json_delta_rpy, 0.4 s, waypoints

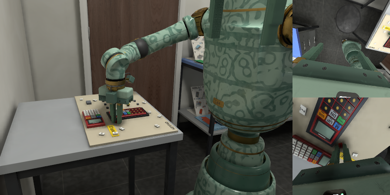R 527 -88 23, 0 0 -100, -75 66 0, 11. L 431 345 350, 0 0 -100, 0 -100 0, 110. Base. Camera 720 652 372, -36 -87 -33, -93 38 2

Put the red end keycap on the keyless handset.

{"right": {"position": {"x": -10.0, "y": -13.0, "z": 22.2}, "rotation": {"roll": 0.0, "pitch": 0.1, "yaw": 6.7}, "grip": 0.08}, "left": {"position": {"x": -0.1, "y": -0.2, "z": 0.1}}, "base": {"forward": 0.0, "left": 0.1, "turn_left": 0.0}}
